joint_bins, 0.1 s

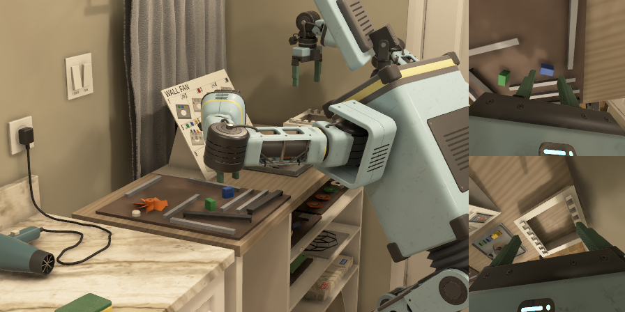R joints 148 26 -102 43 -74 105 -163, 659 -314 215, 0 0 -100, 0 -100 0, 110. L joints 139 75 -94 126 100 -96 45, 405 344 70, -1 0 -100, -12 -99 1, 44. Torso joints 300. Base. Camera -960 1743 706, 66 -69 -28, -72 -69 0

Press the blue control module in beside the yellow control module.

128 128 128 128 128 128 128 255 128 128 128 128 128 128 128 101 128 128 128 128
